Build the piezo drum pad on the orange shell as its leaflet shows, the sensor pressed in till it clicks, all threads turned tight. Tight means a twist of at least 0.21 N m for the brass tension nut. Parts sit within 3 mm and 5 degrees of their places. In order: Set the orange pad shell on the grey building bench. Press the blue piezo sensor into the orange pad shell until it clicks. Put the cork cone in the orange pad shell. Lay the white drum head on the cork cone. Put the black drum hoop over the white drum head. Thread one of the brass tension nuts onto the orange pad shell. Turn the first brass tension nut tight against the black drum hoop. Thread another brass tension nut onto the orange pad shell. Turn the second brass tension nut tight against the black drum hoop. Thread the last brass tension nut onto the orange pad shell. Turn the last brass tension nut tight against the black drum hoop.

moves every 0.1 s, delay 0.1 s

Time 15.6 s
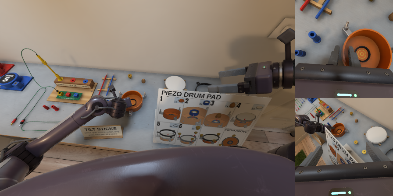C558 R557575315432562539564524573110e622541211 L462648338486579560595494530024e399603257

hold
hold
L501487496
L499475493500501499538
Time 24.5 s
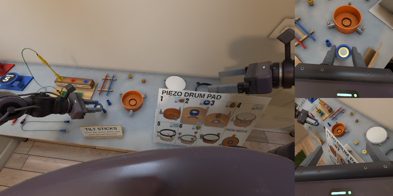C558 R557574315432562539564524573110e622541212 L446627322557573538556499417038e373572229

L547503526500498500500
L548502526500498500500
L547501526500498500500
L544504525
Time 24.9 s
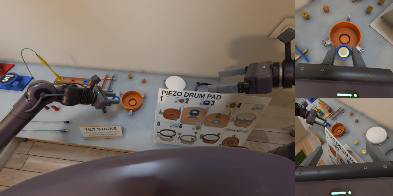C558 R557574315432562539564524573110e622541211 L464628332556573539558499419038e382588243

L541507523501498500500
L531511517
L516516509
L505514502
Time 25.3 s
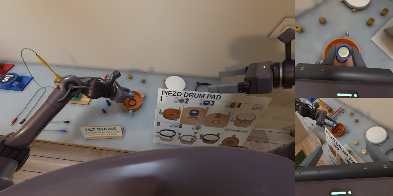C558 R557575315432562539564524573110e621541211 L479634342554573541560500420038e394598258

L500506499
hold
L499499499
hold
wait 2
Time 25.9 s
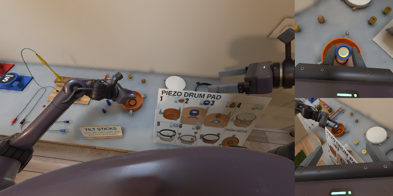C558 R557575315432562539564524573110e622541211 L480635342555573541560500420038e395599258

L498499499
hold
hold
hold
L498510499
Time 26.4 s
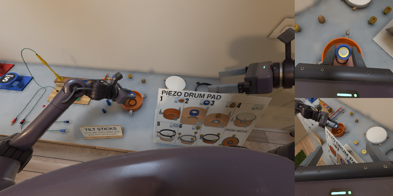C558 R557574315432562539564524573110e622541211 L480635342555573541560500420038e395598257

L497521498
L497524498
L498522498
L499519498
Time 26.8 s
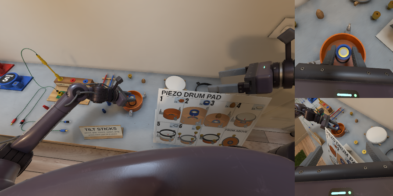C558 R557574315432562539564524573110e622541211 L479643342555573541560500420038e395600255

L499516498
L499509499
hold
hold
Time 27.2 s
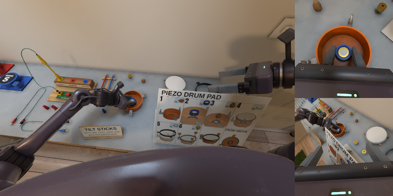C558 R557574315432562539564524573110e622541211 L479650342555573541560500420038e396601253

hold
L499502499
L499504499
L500505498
L500505499e504504499
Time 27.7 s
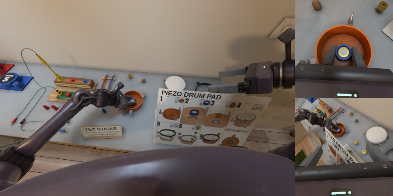C558 R557574315432562539564524573110e622541211 L479651342555573541560500420038e396602253

L499505499
L499507499
L499509499499500501500
L499512499
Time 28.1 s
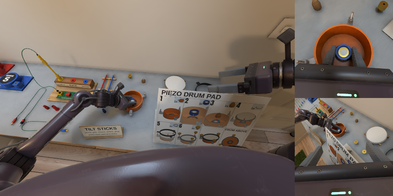C558 R557574315432562539564524573110e622541212 L479652342555572541560500420038e396603253

L499514499
L499517499
L499519499
L500500501500500500500
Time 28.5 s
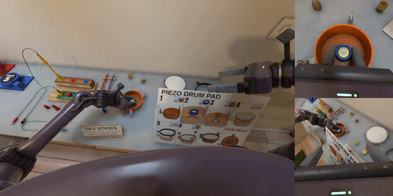C557 R557575316432562539564524573110e622541213 L479652343556572542560500420039e397603254

L499500500499500501500
L500501500
L500500499499499501500
L499500498
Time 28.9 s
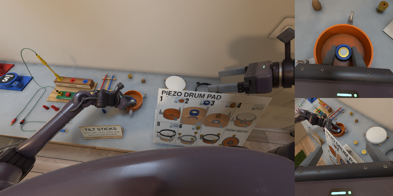C558 R557574315432562539564524573110e622541211 L479652342556572541560500420038e396602252

hold
L499501498499500501512
L499501497
hold
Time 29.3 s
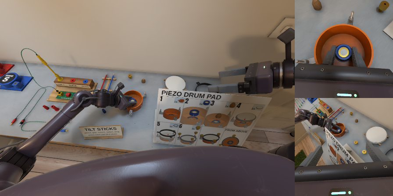C558 R557574315432562539564524573110e622541211 L479652342555573541560500420038e396602253

hold
hold
hold
hold
hold
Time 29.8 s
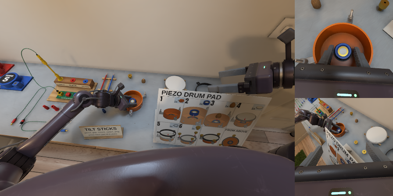C558 R557574315432562539564524573110e622541211 L479652342554573541560500420050e396602253

L498488498
L497477497
L495468496
L495463495
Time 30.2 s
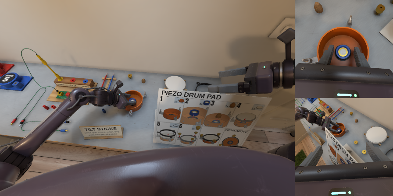C558 R557574315432562539564524573110e622541211 L478646341554573541560500420050e395601253

L495468496
L497478497
L498489499
L499497499
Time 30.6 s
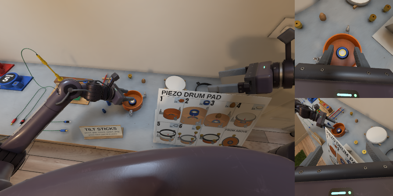C558 R557574315432562539564524573110e622541211 L476633340554573541560500420050e392597255

hold
hold
B501497495
B504490481
B507482464
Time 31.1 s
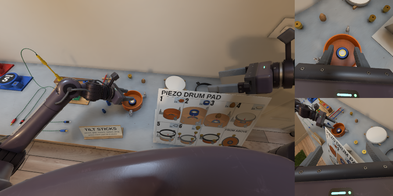C558 R557574315432562539564524573110e622541211 L476633340554573541560500420050e392596255

B509477455
B508477457
B506484469
B502494487
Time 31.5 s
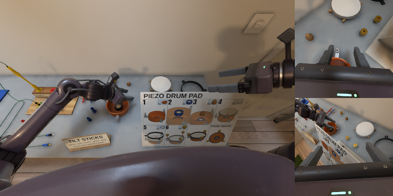C558 R557575315432562539564524573110e621541209 L476634340554574540560500420050e392596256

hold
hold
hold
hold
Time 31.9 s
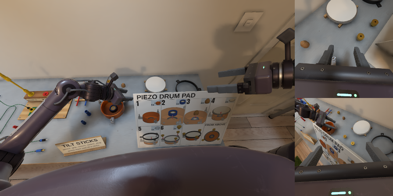C558 R556574315432562539564523573110e622541211 L476633340554573541560500420050e392596255

hold
hold
hold
hold
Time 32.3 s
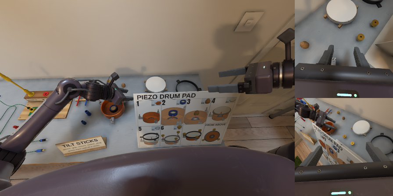C558 R557575315432562539564524573110e621541211 L476634340554574541560500420050e391596255

hold
L492500513500495500500
L484500527500490500500
L478500538500486500500
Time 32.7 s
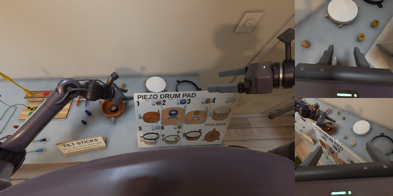C558 R557574315432562539564524573110e622541211 L475634342553574542563500422050e392596256

L474501545500483500500
L473504547500483500500
L476508544501484500500
L485517534501488501500
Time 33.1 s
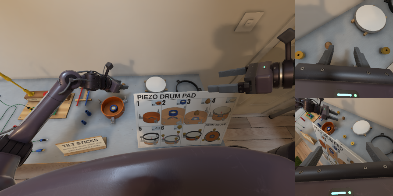C558 R557574315432562539564524573110e622541211 L464635361542574553579499439050e395596262

L494524523500493501500
L501525514
L503522507
L502513502
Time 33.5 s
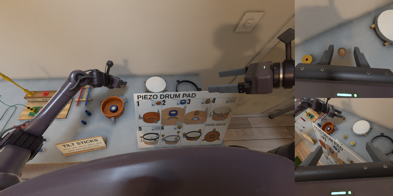C558 R557574315432562539564524573110e622541211 L461644373534574558586500449050e401598266

hold
hold
L499499499
hold
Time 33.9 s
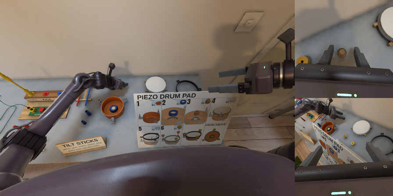C558 R557574315432562539564524573110e622541211 L461648374534574558586500449050e402599267

L500501500501500499500
L500503501
L499505500
L500504500501500500500
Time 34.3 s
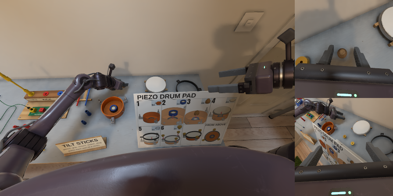C558 R557574315432562539564524573110e622541211 L461649375535573558586500449050e402599266

L500504500e504505498
L499504500501500499500e504504498
L499504499
L499505498500500500500
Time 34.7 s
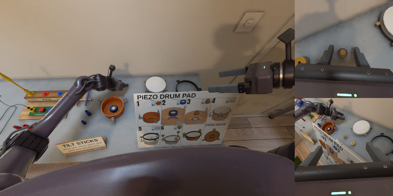C558 R557575315432562539564524573110e622541211 L461651375535572559586500449050e403601266

L500505499
L500504499
L500502499
hold
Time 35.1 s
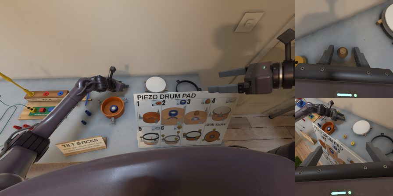C558 R557575315432562539564524573110e622541211 L461654375535573559586500449050e403601265

L499499499
L499499499500500500473
hold
hold
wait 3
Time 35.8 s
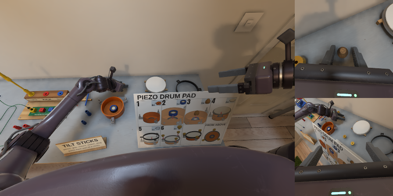C558 R557575315432562539564524573110e622541211 L461654375535573559586500449035e403601265

hold
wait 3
L499485497
L498471492
L495466479499502501500
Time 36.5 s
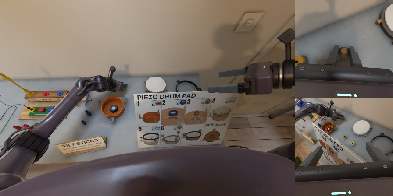C558 R557575315432562539564524573110e622541211 L461651375535573559586500449027e403600265

L492468464499504501500
L490475454499504500500
L489483449499505500500
L489486447500506500500e474489463
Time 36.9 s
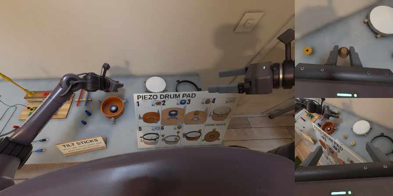C558 R557575315432562539564524573110e622541211 L458638361537573557584501446027e393596257

L489487447500505500500
L490490449499505499500
L491495454499505499500
L493505468500504500500
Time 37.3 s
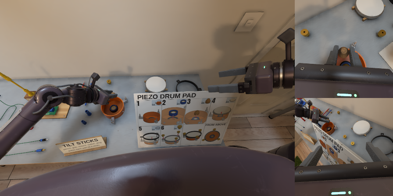C558 R557574315432562539564524573110e622541211 L454632338541574554579500439027e381589241

L497513483
L499510494
hold
hold
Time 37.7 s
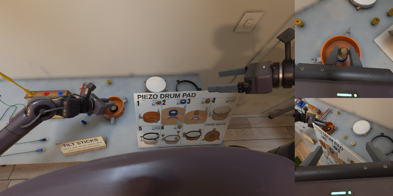C558 R557574315432562539564524573110e622541212 L452635330543574552577500437027e378583233

hold
L499508500
L498517502501500499500
L499519502
